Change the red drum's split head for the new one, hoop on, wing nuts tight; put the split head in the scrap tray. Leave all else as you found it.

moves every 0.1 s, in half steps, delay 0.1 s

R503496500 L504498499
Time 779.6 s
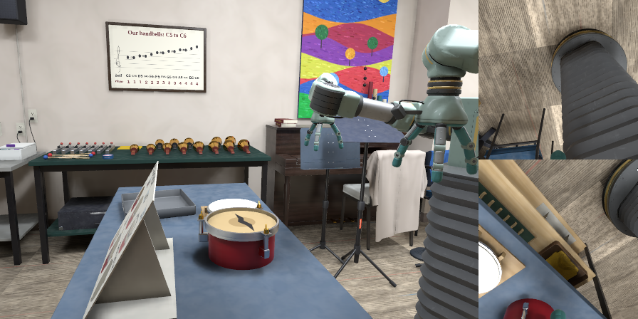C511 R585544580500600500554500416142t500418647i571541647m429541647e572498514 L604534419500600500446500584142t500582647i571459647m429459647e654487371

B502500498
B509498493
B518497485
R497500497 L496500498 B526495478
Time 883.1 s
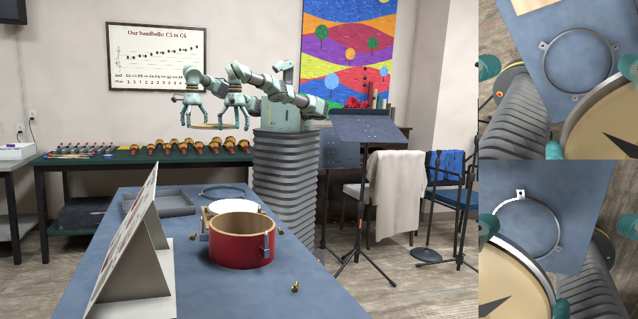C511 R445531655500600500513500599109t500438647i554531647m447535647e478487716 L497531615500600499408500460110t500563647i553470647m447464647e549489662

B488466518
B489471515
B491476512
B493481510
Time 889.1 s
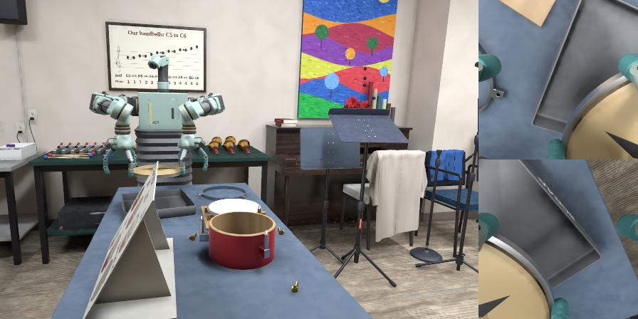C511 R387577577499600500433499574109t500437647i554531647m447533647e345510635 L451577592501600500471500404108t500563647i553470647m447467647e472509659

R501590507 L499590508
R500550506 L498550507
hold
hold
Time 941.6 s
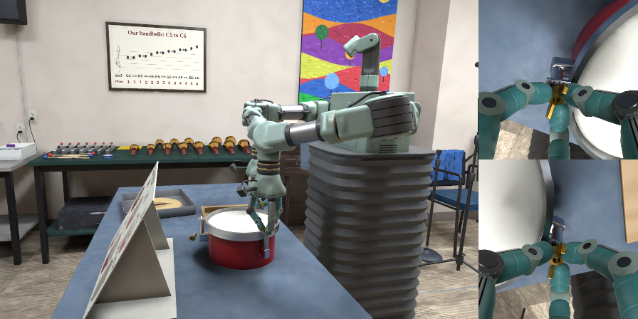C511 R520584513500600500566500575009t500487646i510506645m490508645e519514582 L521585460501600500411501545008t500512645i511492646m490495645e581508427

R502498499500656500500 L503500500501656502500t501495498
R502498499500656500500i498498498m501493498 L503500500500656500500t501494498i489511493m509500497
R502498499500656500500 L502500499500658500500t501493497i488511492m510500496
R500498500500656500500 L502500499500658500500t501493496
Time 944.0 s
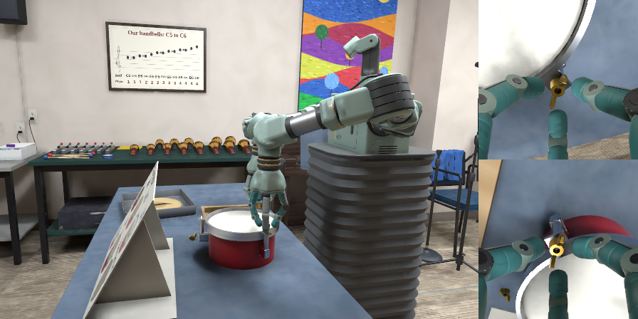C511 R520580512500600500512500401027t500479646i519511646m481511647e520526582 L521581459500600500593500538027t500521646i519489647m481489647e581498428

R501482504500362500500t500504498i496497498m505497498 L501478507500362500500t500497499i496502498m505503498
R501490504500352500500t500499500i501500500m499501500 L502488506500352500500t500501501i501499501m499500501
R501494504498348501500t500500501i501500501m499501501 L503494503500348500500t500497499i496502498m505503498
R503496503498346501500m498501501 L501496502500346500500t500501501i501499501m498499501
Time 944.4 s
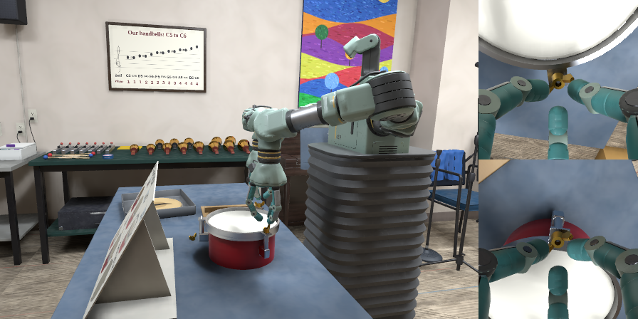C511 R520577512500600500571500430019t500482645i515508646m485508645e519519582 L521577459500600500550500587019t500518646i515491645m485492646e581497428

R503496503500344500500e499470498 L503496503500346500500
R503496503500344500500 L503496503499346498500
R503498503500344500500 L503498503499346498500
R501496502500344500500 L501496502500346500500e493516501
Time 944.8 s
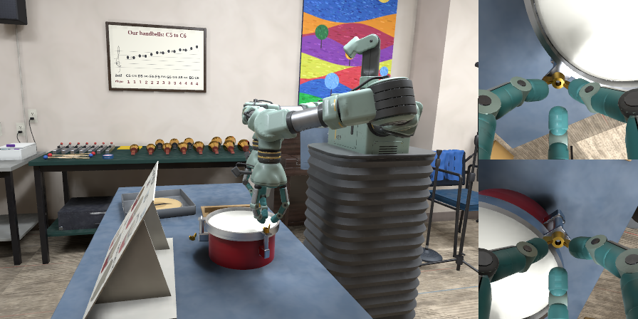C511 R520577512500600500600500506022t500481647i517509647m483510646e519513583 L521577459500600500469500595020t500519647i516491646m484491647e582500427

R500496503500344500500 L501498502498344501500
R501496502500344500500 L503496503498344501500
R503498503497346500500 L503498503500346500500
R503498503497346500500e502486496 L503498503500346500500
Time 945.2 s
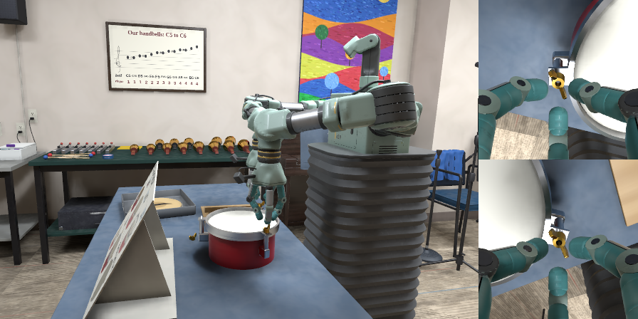C511 R520577512500600500561500579022t500481647i517509647m483510646e519508582 L521577459500600500408500540021t500519647i516490646m484491647e582502427

R501498504498346501500 L501498502500346500500
R501496504498344501500 L501496502500346500500
R503498503500344500500 L503496503500346500500
R503498503500344500500 L503496503500346500500
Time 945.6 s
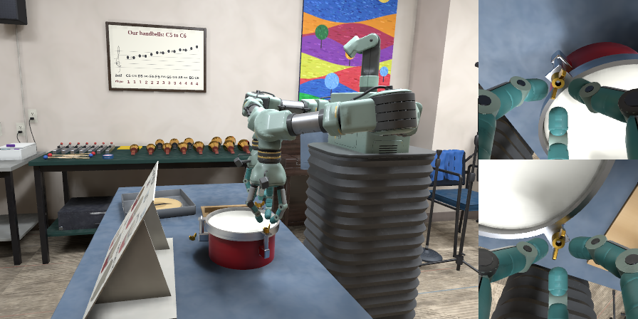C511 R520577512500600499482501598022t500481647i517509647m483510646e520504582 L521577459500600500409500459021t500519647i516490646m484491647e582506426

R501498502500344500500 L503498503500346500500e494516502
R503496503498344501500 L501498502500346500500
R501496502498344501500 L503498503500344500500
R503496503498344501500 L503496503500344500500
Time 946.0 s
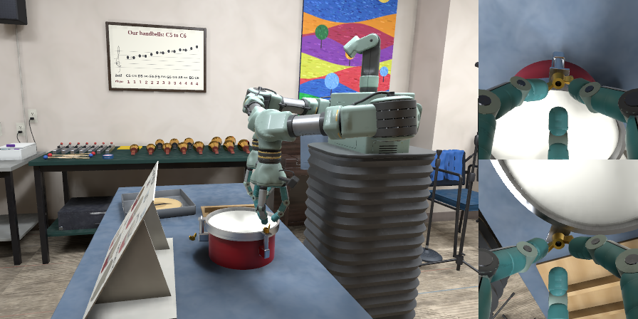C511 R520577512500600500414500552022t500481647i517509647m483510646e521501581 L521577459500600500469500405021t500519647i516490646m484491647e583509426

R503498503500346500500 L501496504500346500500
R501498504500352500500 L503496503500354500500
R501496502500392500500 L501498502500392500500
hold
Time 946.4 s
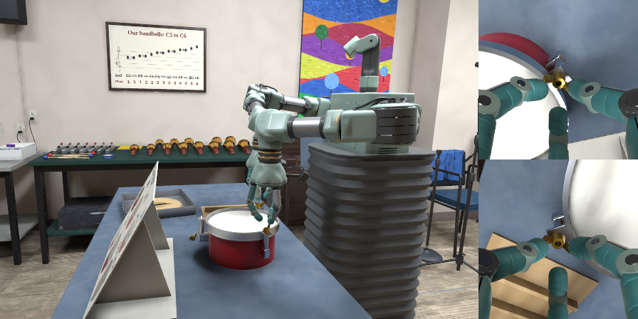C511 R520577512500600500404500471022t500481647i517509647m483510646e521498580 L521577459500600500550500413021t500519647i516490646m484491647e583512426

R503498503500474500500
R503498503 L503496503500492500500
hold
hold
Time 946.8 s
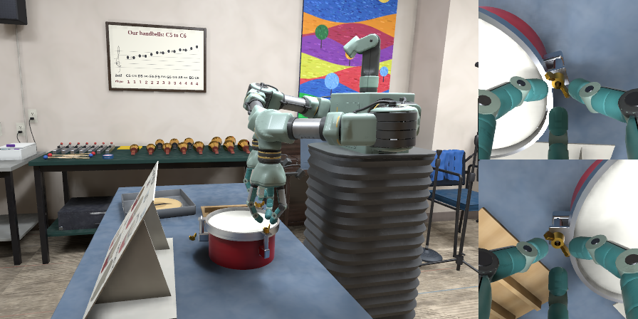C511 R520577512500600500416500446022t500481647i517509647m483510646e522497580 L521577459500600500571500430021t500519647i516490646m484491647e583513426

R492506507498494501500 L492504499500494500500
R485514510498488501500 L483512499500490500500
R485524510500488500500 L483524499
R491530508500494500500 L490528501499498498500
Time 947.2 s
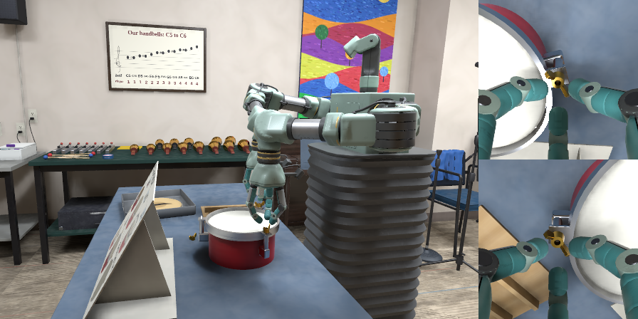C511 R519578512500600500417500444022t500481647i517509647m483510646e521498580 L520578459500600500573500432021t500519647i516490646m484491647e582514426

R498528507500512500500 L497526503499514498500
R502520506500534500500 L501520504500534500500
R507510508500574500500e495524504 L501510507500572500500
R508504509500610500500e494526508 L502504511501608502500
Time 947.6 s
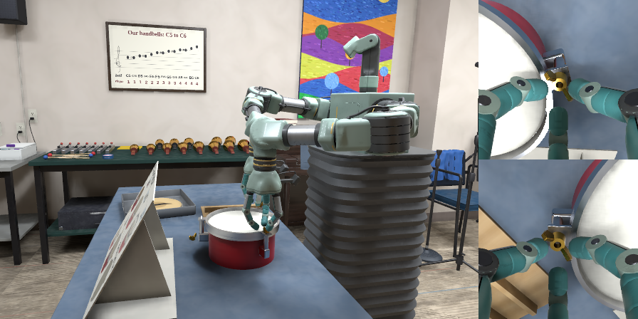C511 R518582513500600500416500447022t500481647i517509647m483510646e521501580 L519582459501600500570499429021t500519647i516490646m484491647e581516427

R509500511500636500500 L503500513500634500500
R511498509500648500500t500499500 L505498515500646500500
R514498507500652500500i499500499 L506498513500650500500
R514498504500654500500 L508496512500652500500i501501500
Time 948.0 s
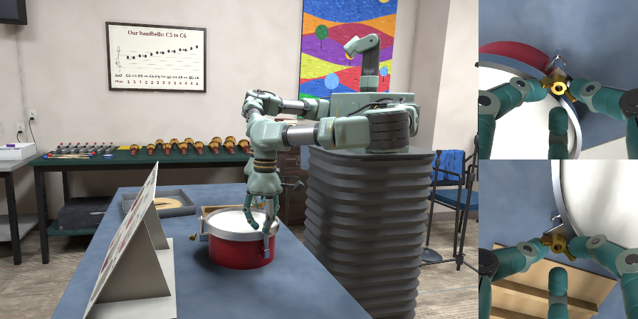C511 R519583514500600500400500508022t500481647i518509647m483510646e520504582 L519583460501600500514500401022t500520647i515490646m484491647e580514427

R514498501500654500500 L511496509501652502500
R514498498500654500500t500499500i498501500 L512496508501652502500t500498499i502501501
R512498495500654500500 L514498507500650500500e498478501
R510498494500654500500e500536494 L514498504500650500500i502502501e497476503
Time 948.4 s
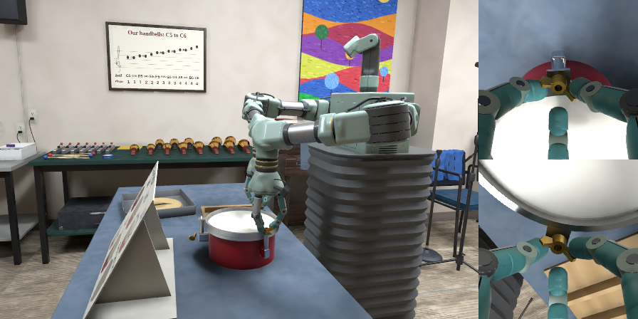C511 R521583514500600500439500579022t500481646i517509647m483510646e519507583 L520583462500600500437500422022t500520647i516490646m484491647e580511427

R509498492500654500500 L513496502500652500500e497476503
R506498492500654500500 L513496499500652500500i501502500e503476500
R503496492500654500500 L513496497500652500500
R502498490500654500500i499499499 L510496494500652500500t500498499
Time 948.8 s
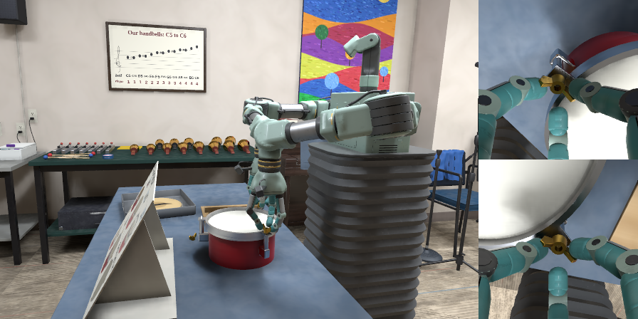C511 R522583513500600500518500598022t500481646i517510647m483510646e519512582 L522583462500600500400500493022t500519647i517490647m484491647e581507427

R499498490500654500500 L509496492500652500500
R498498491500654500500 L506496492500652500500
R493498492500654500500 L503496492500652500500i501502499
R493498495500654500500 L501496492500652500500
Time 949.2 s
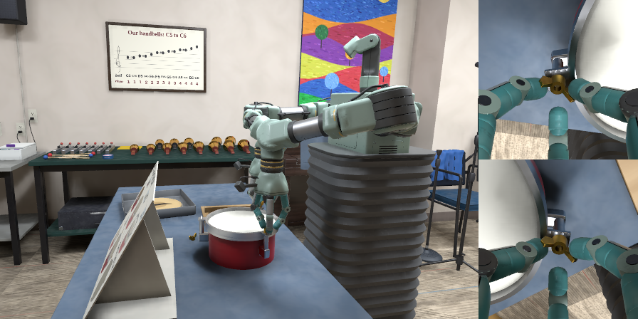C511 R522583511500600500585500553022t500481646i517510647m483510646e520517581 L523583460500600500427500569022t500519646i517490647m484491647e582504427

R492496497500654500500 L499496490500652500500i500503499
R492498499500652500500i498499499 L495496491500650500500t500499500
R490498501500652500500e508542493 L493496492500652500500
R490498504500654500500i497499499 L492496494500652500500
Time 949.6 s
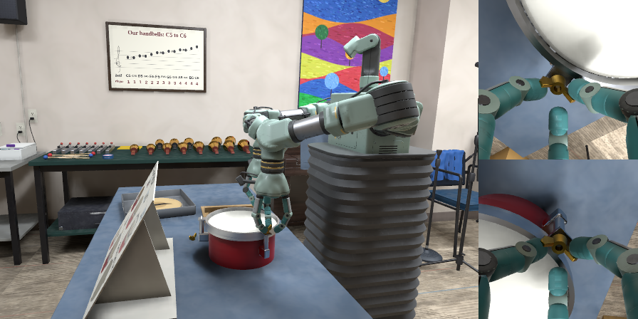C511 R520583510500600500596500473023t500481646i517510647m483510646e520521581 L523583458500600500501500600021t500519646i516490646m484491647e582501427

R490496506500654500500 L492496497500652500500
R491496508500650500500 L492496499500648500500
R494498508500626500500 L493496501500624500500
R497498508500590500500 L494496502500590500500i502502500
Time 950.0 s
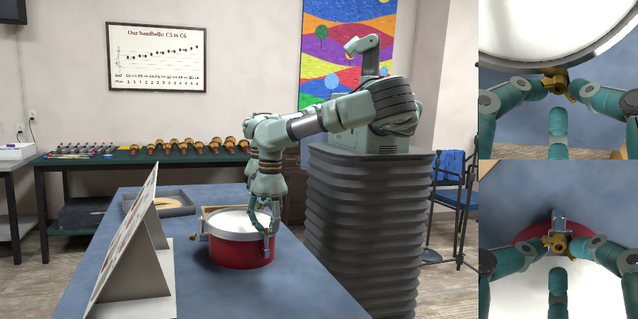C511 R518583510500600500545500411023t500481647i517509647m483510646e521528581 L521583457500600500574500568021t500519647i516491646m484491647e581499428

R498496507500522500500i496499499 L497496503500520500500e488496508
R500492506498454501500 L500492503500454500500
R501482504498396501500 L500482503500396500500
R500470503498362501500 L501470504500364500500
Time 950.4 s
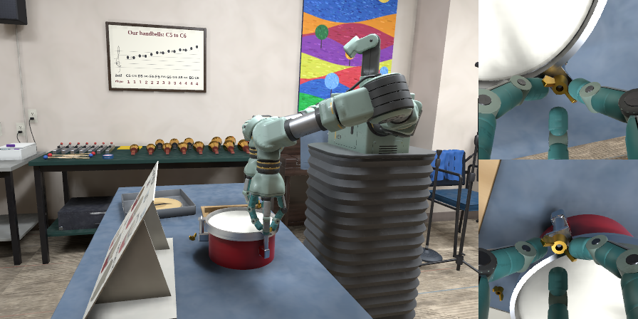C511 R518583511500600500519500402023t500480647i517510647m483510646e521529581 L521583457500600500589500546021t500519647i517492646m484491647e580498429

R503462503500346500500 L503462503500348500500t500500499i499499500
R504462502500342500500i501500500 L504462505500342500500t500501500i499498500
R505470503500340500500e497452497 L504470505500340500500
R505482503500340500500i502501501 L504482505499338498500
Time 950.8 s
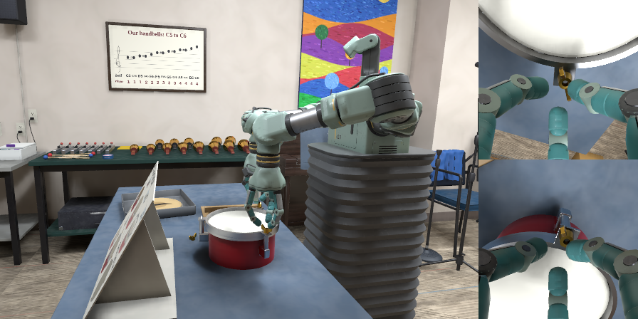C511 R518579511500600500582500443021t500480647i514509646m483510646e520520582 L520578457500600500532500595021t500518646i517491646m484491647e581498428

R504492505500338500500 L502492506499338498500
R504496505500338500500 L502498506499338498500
R504498505500338500500 L501498504498338501500
R505496506500338500500 L502496506498338501500
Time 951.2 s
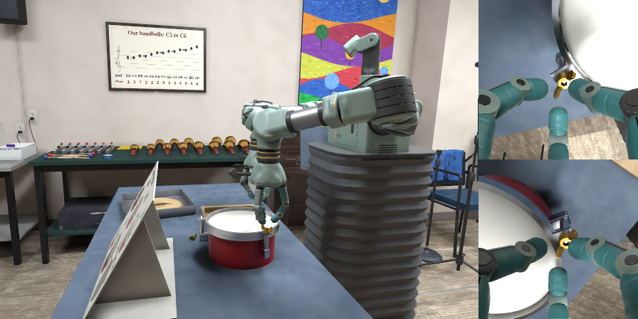C511 R518577511500600500596500527022t500480647i516509647m483510646e519514582 L521577458501600500447500585021t500519646i516491646m484491647e582499427

R505496506498338501500t500501500 L504496505498338501500e496514501
R504496505498338501500 L504496505500338500500
R504498505498338501500 L502496506500338500500
R504496505500340500500 L502496506500338500500
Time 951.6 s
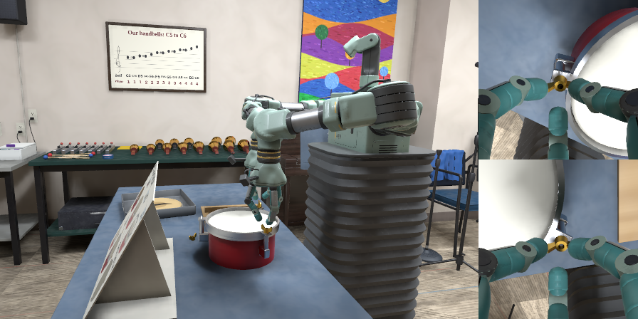C511 R519577511500600500540500591022t500481647i516509647m483510646e519508582 L521577458500600500401500514021t500519646i516491646m484491647e582502427

R504498505500340500500 L501498504500338500500
R504496505500338500500e503486495 L504498505500338500500
R504498505500338500500 L501498504500338500500
R504496505500338500500 L502496506499338498500
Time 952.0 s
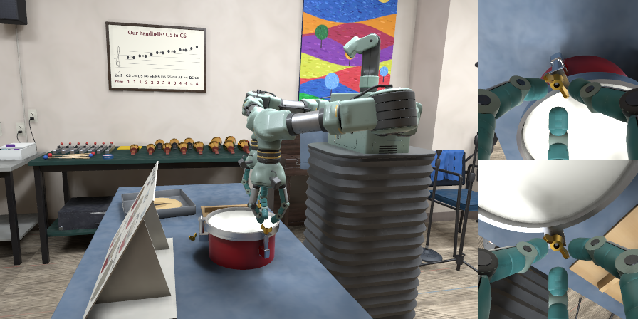C511 R519577512500600500456500590022t500481647i516509647m483510646e520504581 L521577458500600500426500432021t500519646i516491646m484491647e583505426

R504498505498338501500 L502496506499338498500
R504498505498338501500 L502496506499338498500
R505498503500338500500 L502498506498338501500e494522502
R504496505500338500500 L502498506498338501500
